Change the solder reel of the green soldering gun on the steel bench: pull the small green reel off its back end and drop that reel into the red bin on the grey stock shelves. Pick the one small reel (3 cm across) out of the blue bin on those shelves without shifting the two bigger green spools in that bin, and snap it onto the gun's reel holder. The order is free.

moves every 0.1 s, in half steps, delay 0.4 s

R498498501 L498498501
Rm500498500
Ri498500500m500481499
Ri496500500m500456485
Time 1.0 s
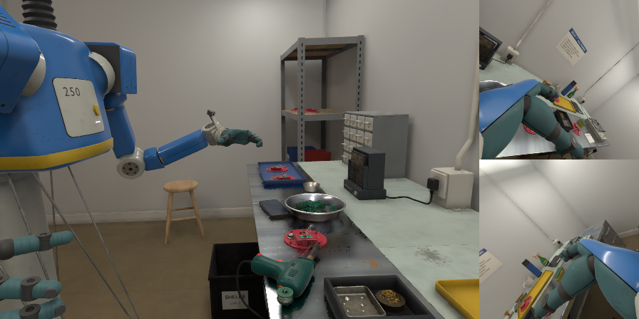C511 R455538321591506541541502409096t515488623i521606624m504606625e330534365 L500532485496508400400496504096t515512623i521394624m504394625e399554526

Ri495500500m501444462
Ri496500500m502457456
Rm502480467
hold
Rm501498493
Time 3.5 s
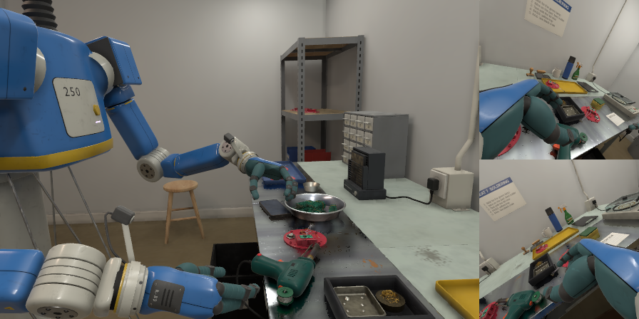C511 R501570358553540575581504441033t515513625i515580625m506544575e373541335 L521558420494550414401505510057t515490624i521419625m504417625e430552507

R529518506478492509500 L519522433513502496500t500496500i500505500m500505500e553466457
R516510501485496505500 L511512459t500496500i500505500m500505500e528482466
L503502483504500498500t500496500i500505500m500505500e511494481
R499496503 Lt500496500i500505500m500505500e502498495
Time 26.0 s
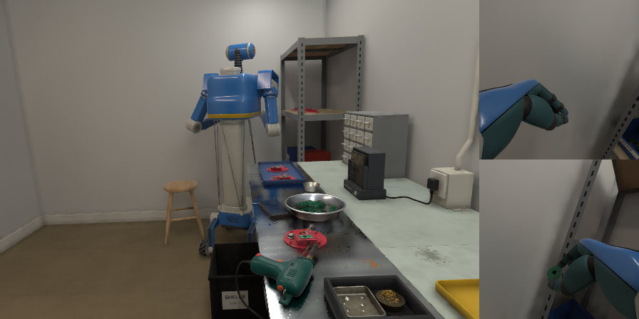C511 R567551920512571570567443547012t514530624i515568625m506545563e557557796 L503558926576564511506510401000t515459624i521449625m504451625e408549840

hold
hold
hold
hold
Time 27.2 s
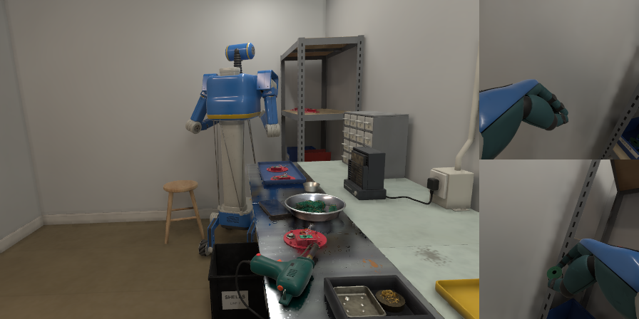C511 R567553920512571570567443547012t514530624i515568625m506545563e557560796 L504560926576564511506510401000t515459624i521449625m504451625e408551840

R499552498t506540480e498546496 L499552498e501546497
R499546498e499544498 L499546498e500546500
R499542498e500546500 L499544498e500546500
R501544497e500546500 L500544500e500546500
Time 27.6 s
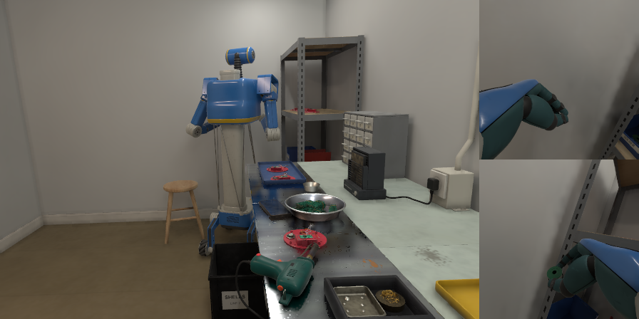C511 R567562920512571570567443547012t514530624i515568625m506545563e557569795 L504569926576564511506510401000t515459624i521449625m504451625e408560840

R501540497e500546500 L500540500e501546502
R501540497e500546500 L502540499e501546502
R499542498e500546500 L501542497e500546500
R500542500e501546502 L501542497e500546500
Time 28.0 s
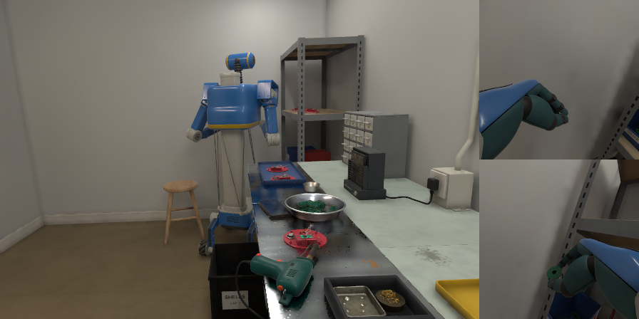C511 R567572920512571570567443547012t515530624i515568625m506545563e557578795 L503579926576564511506510401000t515459624i521449625m504451625e408569840

R500544500e500546500 L499544498e500544500
R500542500e500546500 L499542498e500546500
R499544498e499546498 L499544498e500546500
R499542498e500546500 L500542500e500546500
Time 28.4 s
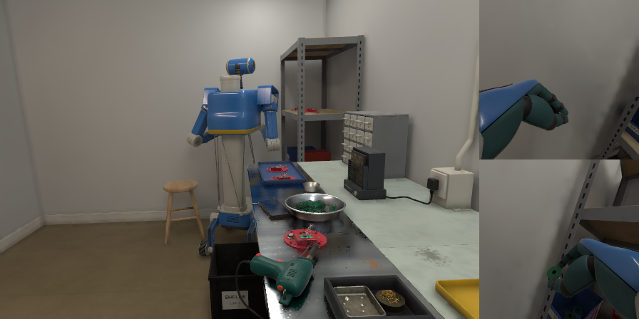C511 R567581920512571570567443547012t515530624i515568625m506545563e557587795 L504588926576564511506510401000t515459624i521449625m504451625e408578840

R501542497e500544500 L500542500e500544500
R501540497e500544500 L502540499e500544500
R501542497e500544500 L501542497e500544500
R499542498e500546500 L501542497t501497499e500546500
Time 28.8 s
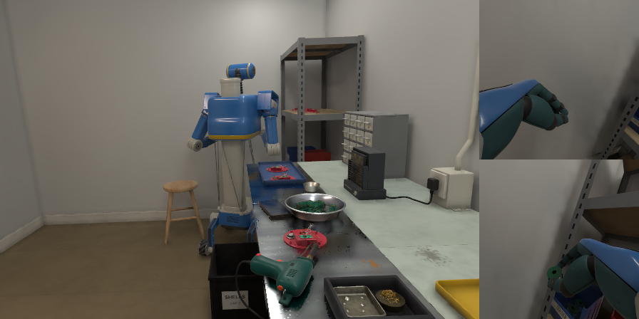C511 R567591920512571570567443547012t515530624i515568625m506545563e557596795 L503597926576564511506510401000t515459624i521449625m504451625e408588840

R500542500e501546502 L499542498e500546500
R500542500e501546502 L499542498e500546500
R502542499e500546500 L500542500e500546500
R501540497e500544500 L500540500e499544503
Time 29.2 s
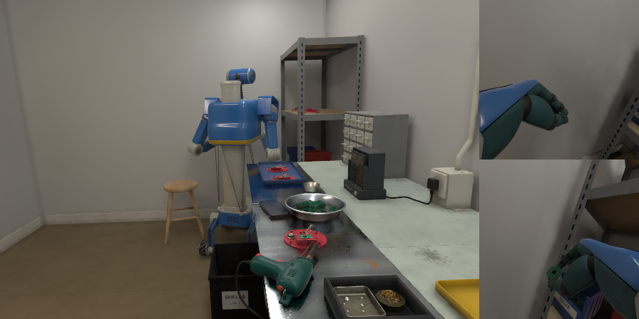C511 R567600920512571570567443547012t515530624i515568625m506545563e557605795 L504606926576564511506510401000t515459624i521449625m504451625e409596840

R499542498e500544500 L500542500e500544500
R499542498e500544500 L499542498e500544500
R499540498e501546502 L501540497t500497499e500546500
R501532497e502546504 L501532497e500546504
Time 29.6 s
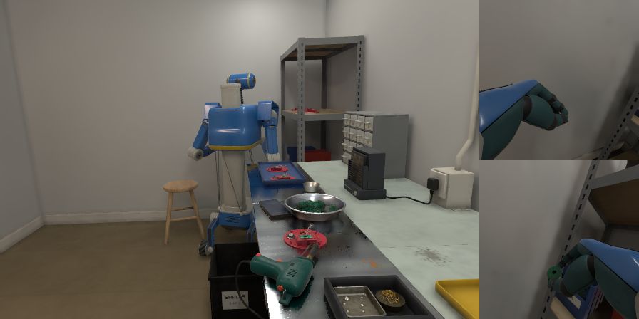C511 R567607920512571570567443547012t515530624i515568625m506545563e557612795 L503614926576564511506510401000t515459624i521449625m504451625e409603840

R500522500e503538505 L502522499e500538504
R500514500e502524504 L500514500e499522503
hold
hold
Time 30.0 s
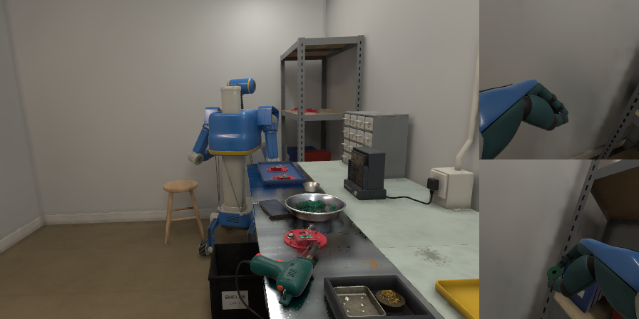C511 R567617920512571570567443547012t515530624i515568625m506545563e557623795 L503624926576564511506510401000t515459624i521449625m504451625e408615840

R504496498
R522490496493504499500e528500511
R546478494486506498500e544502523
R573464491477510498500e553502541
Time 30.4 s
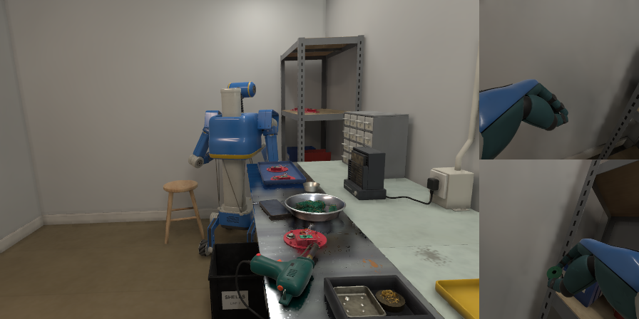C511 R567620920512571570567443547012t515530624i515568625m506545563e557626796 L504626926576564511506511401000t515459624i521449625m504451625e408618841

R594454488471514496500e556500557
R602448486467516496500e561496571
R604448485467514496500e561492577
R607450482467514496500e563486572
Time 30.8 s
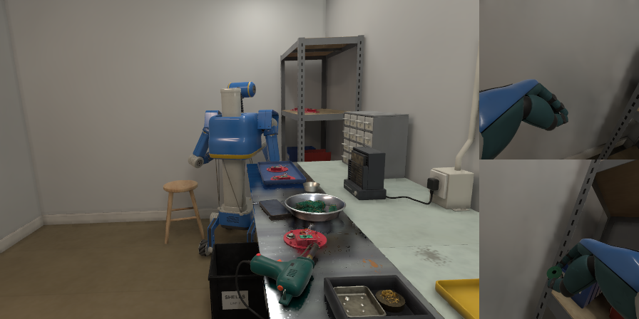C511 R573617919514575565568445549012t515530624i515568625m506545563e564626800 L503627926576564511506510401000t515459624i521449625m504451625e408618841

R608456475469514495500e564480560 L499498498
R607464464473514495500e563476534
R606472453479510497500t504539480
R601482443484508499500
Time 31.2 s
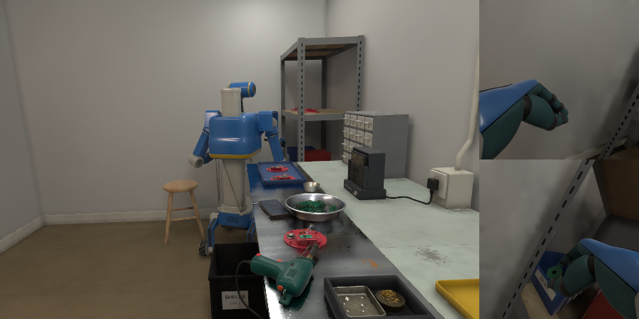C511 R594608916521587545572455553012t515530624i515568625m506545563e577625814 L504627926576564511506510401000t515459624i521449625m504451625e408618841

R599488433488506499500
R592498424492504497500
R589504422495504498500
R584514426
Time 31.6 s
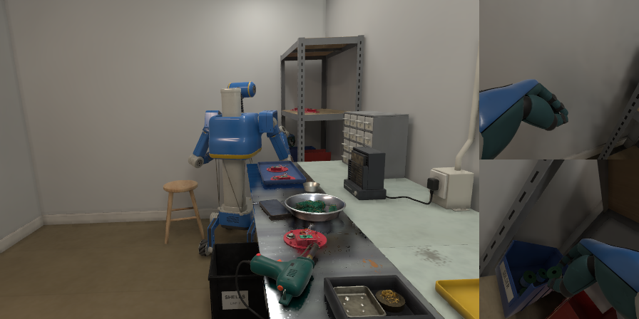C511 R615602908526593527575463555012t515530624i515568625m506545563e588620817 L503627926576564511506510401000t515459624i521449625m504451625e408617840

R580524435497502499500
R570542453496502497500
R560556469
R548564484e485500465 Lt500498499
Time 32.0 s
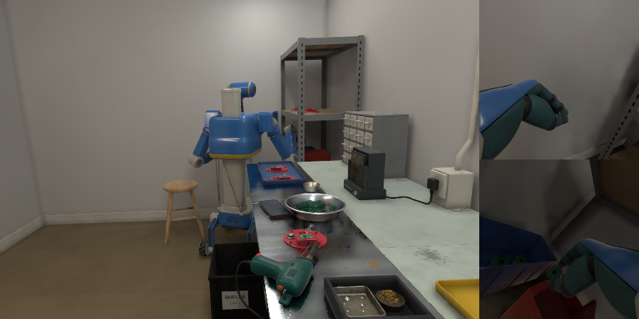C511 R634603893527594522576466555012t515530624i515568625m506545563e591618803 L504627926576564511506510401000t515459624i521449625m504451625e408617840

R541568493
R537568498
R533566500
R527552500
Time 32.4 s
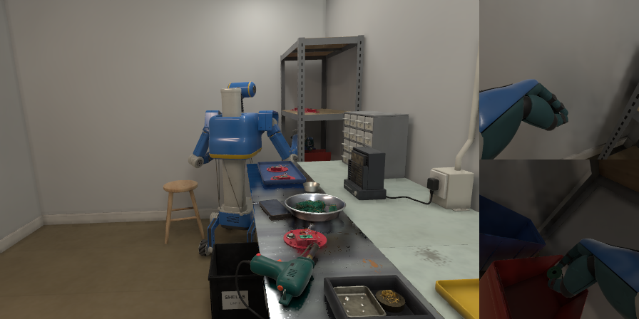C511 R648612884528594520577466555012t515530624i515568625m506545563e589617794 L504627926576564511506510401000t515459624i521449625m504451625e408618840

R520540499
R511520499
hold
hold
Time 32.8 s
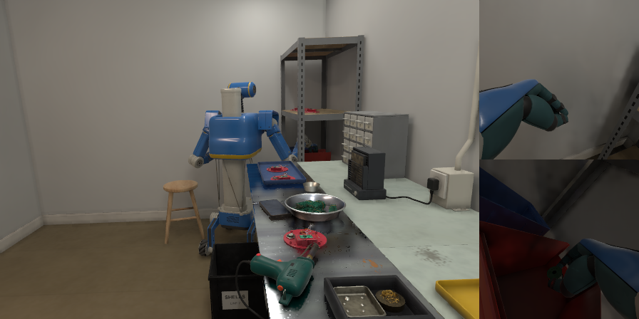C511 R655626884528594519577466555012t515530624i515568625m506545563e586618792 L504627926576564511506510401000t515459624i521449625m504451625e408618841

R497496499
hold
Lt501497499
hold
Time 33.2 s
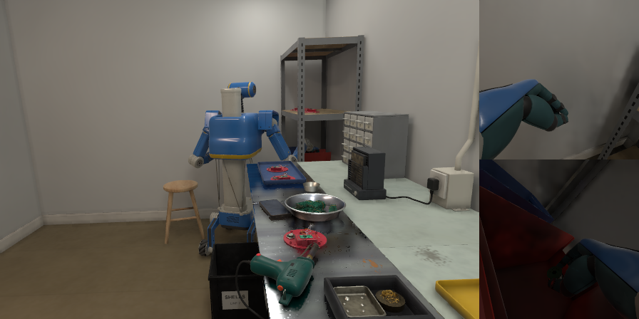C511 R657630884528594520577466554012t515530624i515568625m506545563e586618792 L504627926576564511506510401000t515459624i521449625m504451625e408618841

hold
hold
R496494500
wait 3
Rt504536484i507461481
Rt503530488i506467488m500499504
Rt501509499i503492500m499497521
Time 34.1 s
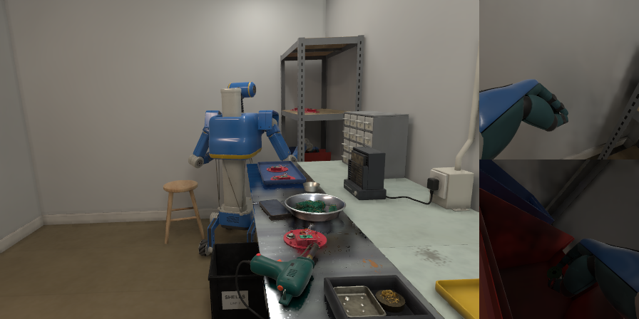C511 R657630884528594520577466554012t515530624i515568625m506545563e585618792 L504627926576564511506510401000t515459624i521449625m504451625e408618841

Rt500480503i503518503m499515550
Rt499467501i507533500m499548558
Rt499462498i507534498m500557541
Rt501473496i505519497m501544515
Rt502486497i503509498
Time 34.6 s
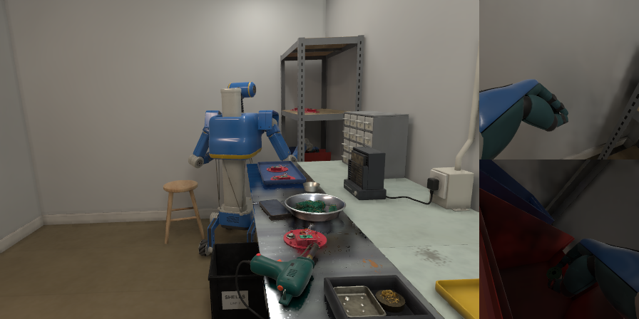C511 R657630884528594520577466554011t514529625i516569626m506541574e585618792 L504627926576564511506510401000t515459624i521449625m504451625e408618841

Ri501504499m501513500
hold
Lt500497499
hold
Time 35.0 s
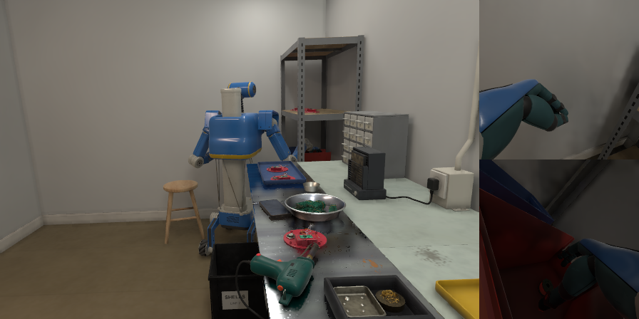C511 R657630884528594520577466554089t513494625i523602625m505593626e586618792 L504627926576564511506510401000t515459624i521449625m504451625e408618841

R499486498499496503500t500511501i500488501m500489499
R499468498497490504500i500488501
R500442500495484504500t500514501i500488500m500489500
R502420499492478506500t500512500i500490499m500488500
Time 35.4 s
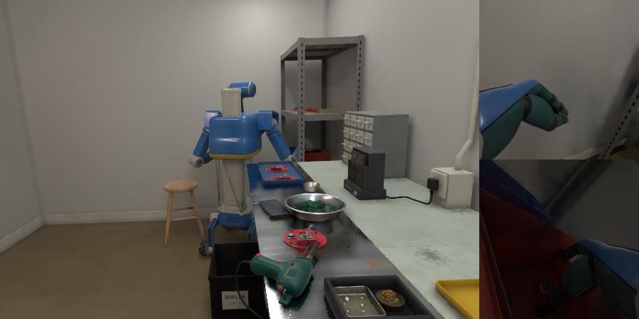C511 R657630884528594520577466554096t515488623i524605624m506606626e586618792 L504627926576564511506510401000t515459624i521449625m504451625e408618841

R498408505491470509500t500512500i500489500m500488500
R493410512491464509500t500512500i500488500m500488500
R485428525491462509500t500512500i500488500m500488500
R479450535491462509500t500503500i500498500m500498500
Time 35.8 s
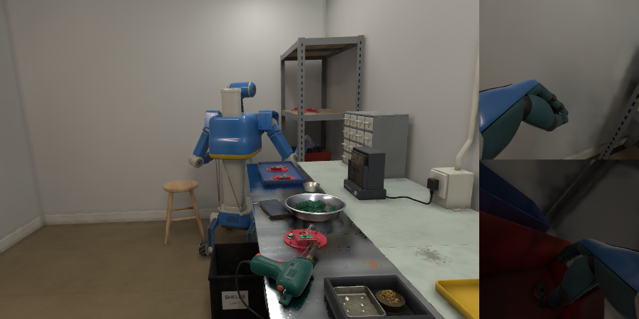C511 R657620884523595519572470563074t515503625i524590625m506592625e594613790 L504627926576564511506511401000t515459624i521449625m504451625e408618841

R472468544491460509500t501517497i500492499m500492498
R467480551493460508500t500502500i500497500m500496500
R464488555492460506500t500503500
R464492555492460506500t500510498i500493499m500494499
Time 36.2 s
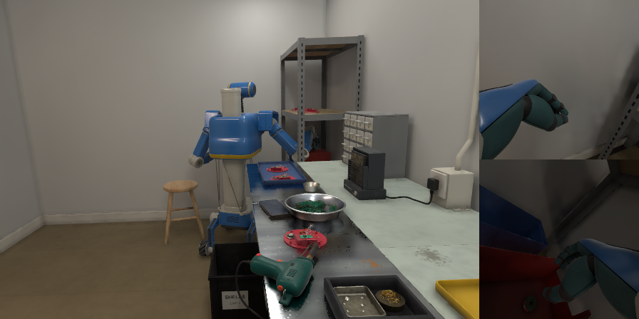C511 R655607887514597518557477579048t515515625i524578625m506579625e605604791 L504627926576564511506511401000t515459624i521449625m504451625e408618841

R464494555492458506500t500499500i501500500m501500500
R463494558495460507500i500501500m500501500
R463494558493460508500
R462494556493460508500
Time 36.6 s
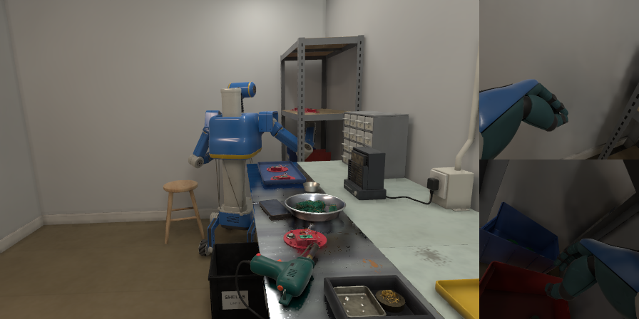C511 R648604899504599513531486594037t516522624i524573625m506574625e615597800 L504627926576564511506511401000t515459624i521449625m504451625e408618840

R462494556492460506500
R464494555494460505500
R464494555494462505500
R465498552495460507500
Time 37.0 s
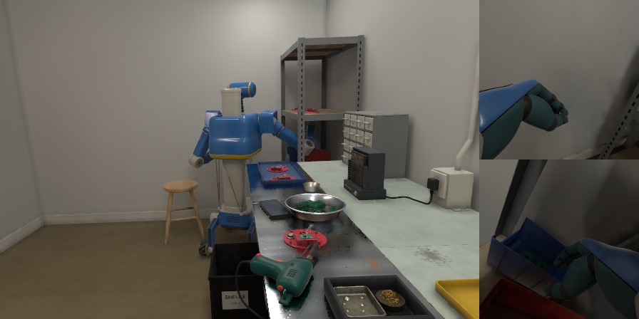C511 R640604910495600508504492600039t515520624i524574625m506574625e620592812 L504627926576564511506511401000t515459624i521449625m504451625e408618840

R467504547492460506500
R468510540494460505500
R471516532494460505500
R475522526494460505500
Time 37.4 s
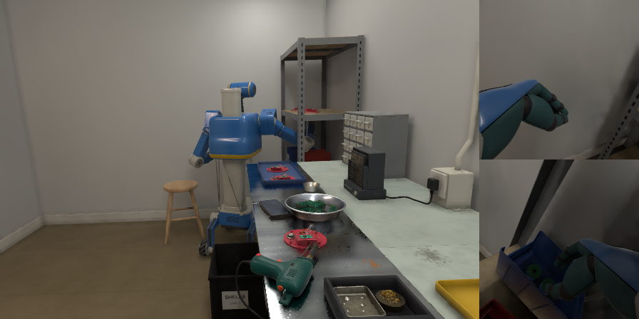C511 R633604921490599501477497597039t515520624i524574625m506574625e622588827 L504627926576564511506511401000t515459624i521449625m504451625e408618840

R476526520494460505500
R478530515495460504500
R480536510495460504500
R482540504495460504500
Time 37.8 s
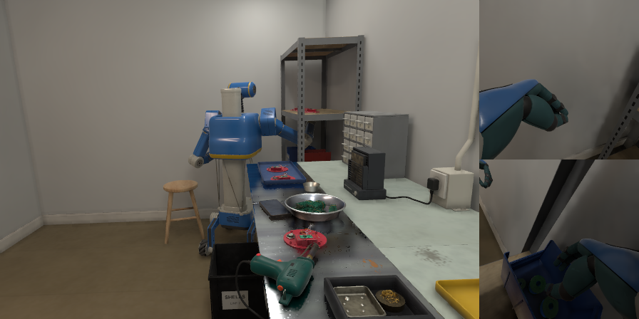C511 R628607928487599492451500587039t515520624i524574625m506574625e621585840 L504627926576564511506511401000t515459624i521449625m504451625e408618840

R483542502495460504500
R483542502495460504500
R485538501497464504500
R487530502497470504500
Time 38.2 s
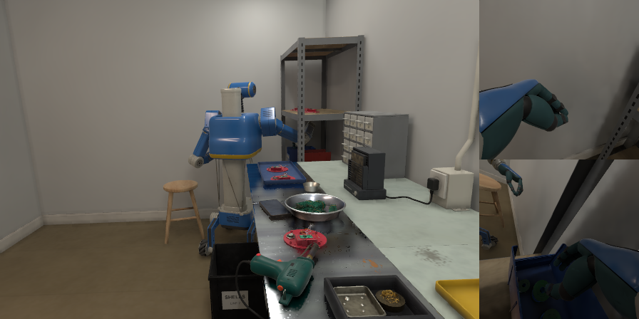C511 R624615930486598485428501570039t515520624i524574625m506574625e618583850 L504627926576564511506511401000t515459624i521449625m504451625e408618840

R491518500498482501500
hold
R499498498500498500500
hold
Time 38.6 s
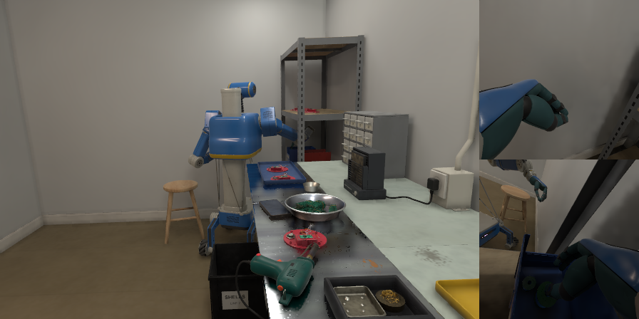C511 R622623930488597479413500550039t515520624i524574625m506574625e614580859 L504627926576564511506510401000t515459624i521449625m504451625e408618840

hold
hold
R497504493
R496512482501498497500
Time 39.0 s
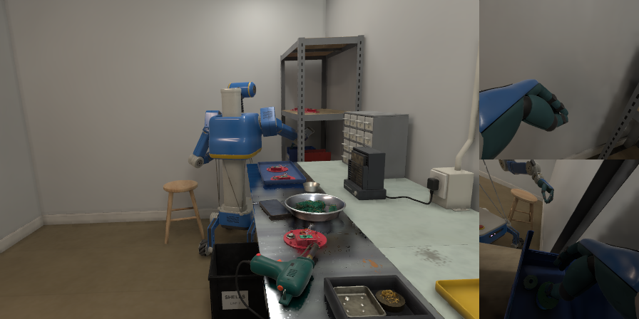C511 R621624930488597479412499547039t515520624i524574625m506574625e613580861 L504627926576564511506511401000t515459624i521449625m504451625e408618840

R495522471503496496500
R495528467505496497500
R493532468504496498500
R493534472504498498500
R493530481
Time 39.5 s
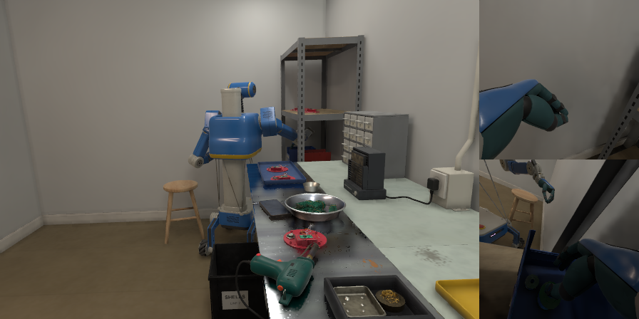C511 R621626928489597479411500546039t515520624i524574625m506574625e614583857 L504627926576564511506510401000t515459624i521449625m504451625e408618840

R495526489
R495524494
R497524493
R497520495
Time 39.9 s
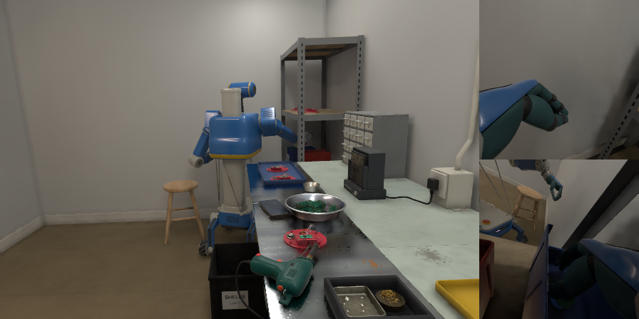C511 R620633923491598481410500544039t515520624i524574625m506574625e614588850 L504627926576564511506510401000t515459624i521449625m504451625e408618840

R498514496
hold
hold
hold
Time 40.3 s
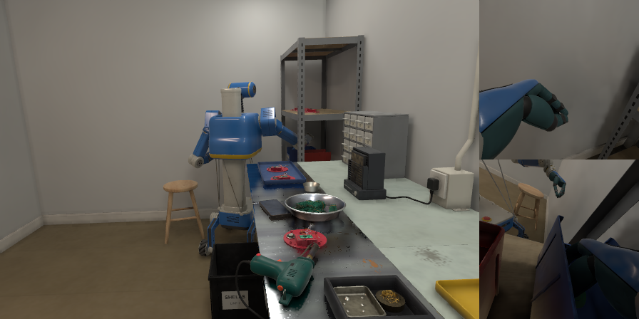C511 R619639921491598481410500544039t515520624i524574625m506574625e614590849 L504627926576564511506510401000t515459624i521449625m504451625e408618840

Rt500504500i500496500m500496500
hold
Ri500496500m500496500
Rt500503500i500496500m500496500
Rt500503500i500496500m500496500
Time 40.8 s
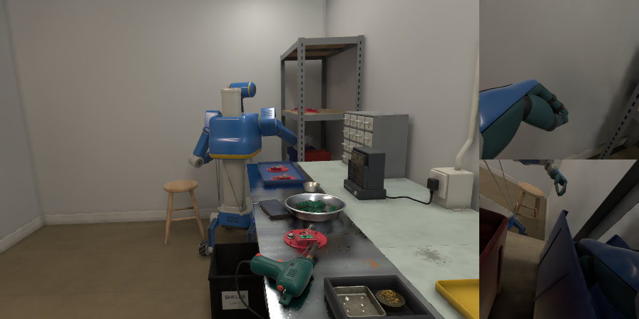C511 R619640921491598481410500544038t515521624i524573625m506574625e613590849 L504627926576564511506510401000t515459624i521449625m504451625e408618840

Ri500496500m500496500
Rt499503500i500496500m500496500
Rt500506499i500497499m500497499
Rt502524493i499490497m500490496
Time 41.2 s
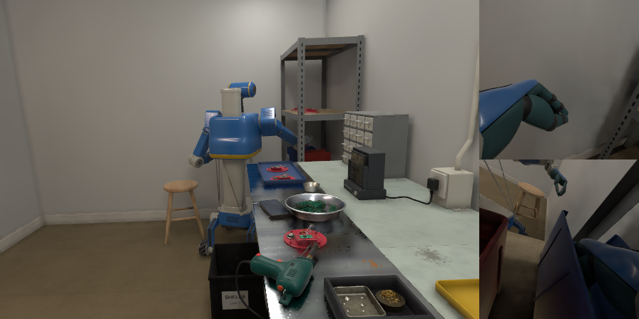C511 R619640921491598481410500544029t516525624i524568625m506568625e613590849 L504627926576564511506510401000t515459624i521449625m504451625e408618840

Rt505539483i497482494m499483492
Rt505543479i497479492m499480490
Rt505542479i497477492m499478490
Ri497476491
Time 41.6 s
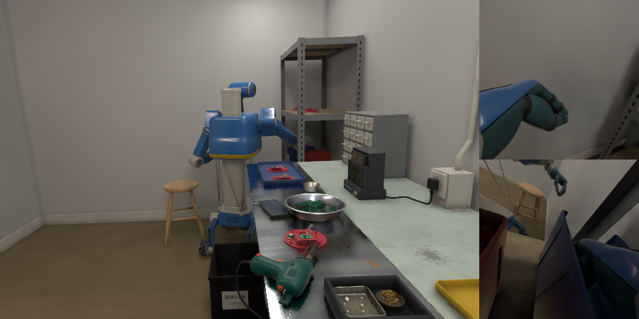C511 R619640921491598481410500544025t515526624i524566625m506566625e613590849 L504627926576564511506510401000t515459624i521449625m504451625e408618840

hold
hold
hold
R497488499
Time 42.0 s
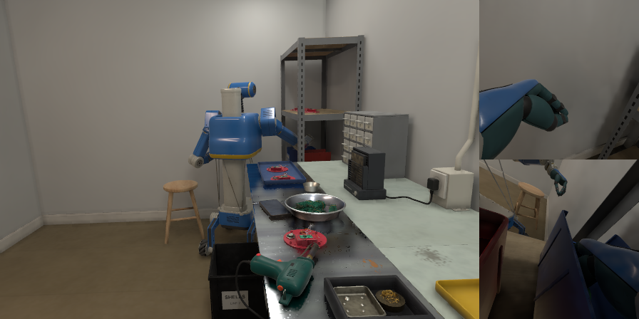C511 R619640921491598481410500544022t515529624i525565625m506566625e613590849 L504627926576564511506510401000t515459624i521449625m504451625e408618840

R497476499
R500462500
R500452500
R499440503500502500500
